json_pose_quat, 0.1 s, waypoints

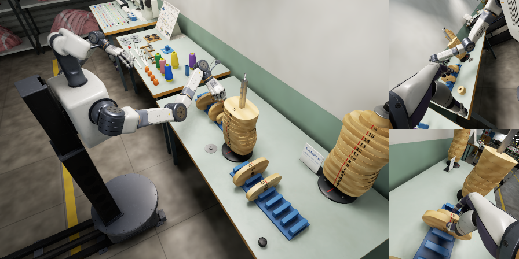R 718 -214 168, 32 -10 -94, -20 -98 4, 16, tips 15 25 125, 15 68 126, 7 43 74, -10 40 66, -22 39 59. L 355 251 333, 12 -32 -94, -32 88 -34, 96, tips 15 12 123, 21 -106 124, 4 -106 125, -13 -107 122, -28 -104 102. Base. Camera -110 -998 998, 44 58 -69, 76 -65 -6
{"right": {"position": [0.718, -0.214, 0.168], "rotation": [0.035, 0.980, -0.095, 0.169], "gripper": 0.016, "thumb": [0.015, 0.025, 0.125], "index": [0.015, 0.068, 0.126], "middle": [0.007, 0.043, 0.074], "ring": [-0.010, 0.040, 0.066], "little": [-0.022, 0.039, 0.059]}, "left": {"position": [0.355, 0.251, 0.333], "rotation": [0.030, -0.172, 0.970, -0.171], "gripper": 0.096, "thumb": [0.015, 0.012, 0.123], "index": [0.021, -0.106, 0.124], "middle": [0.004, -0.106, 0.125], "ring": [-0.013, -0.107, 0.122], "little": [-0.028, -0.104, 0.102]}, "base": [0.000, 0.000, 0.000]}

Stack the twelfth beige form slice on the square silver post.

{"right": {"position": [0.718, -0.213, 0.164], "rotation": [0.019, 0.981, -0.114, 0.155], "middle": [0.007, 0.043, 0.073], "little": [-0.021, 0.039, 0.059]}, "left": {"position": [0.355, 0.250, 0.333], "rotation": [0.031, -0.176, 0.969, -0.171]}}
